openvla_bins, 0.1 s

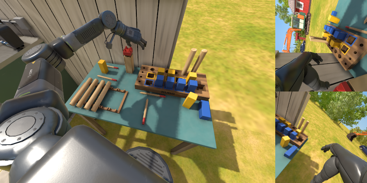R 495 74 259, 8 45 89, 26 -87 41, 96, tips 15 -12 123, 23 106 124, 6 106 125, -10 40 67, -21 39 60. L -6 -284 642, 19 2 98, -96 -20 19, 70, tips 15 -4 124, 24 -89 126, 7 -89 126, -10 -40 66, -21 -39 60. Base. Head 31 50. Camera 602, -3 -59 -80

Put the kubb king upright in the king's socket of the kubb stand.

128 128 128 128 128 128 255 128 128 128 128 128 128 128 128 128 128 128 128 128 128 128 113 124 131 127 128 128 186 128 128 128 128 128 128 128 128 128 128 128 128 128 128 128 128 128 128 128 128
